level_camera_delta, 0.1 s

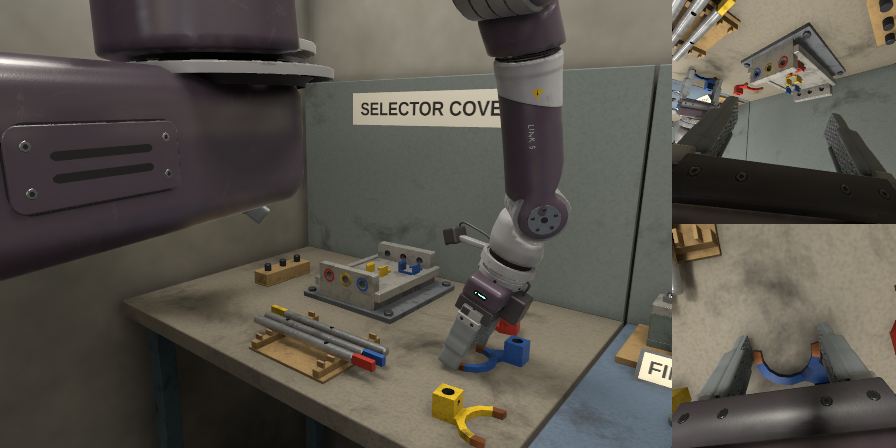R 177 328 652, -28 93 23, 65 1 76, 70. L -127 157 845, 75 65 12, -4 -13 99, 94. Camera 345, 0 22 97, 100 1 0

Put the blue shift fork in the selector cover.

R499502500500500500498 L500500500500500500500
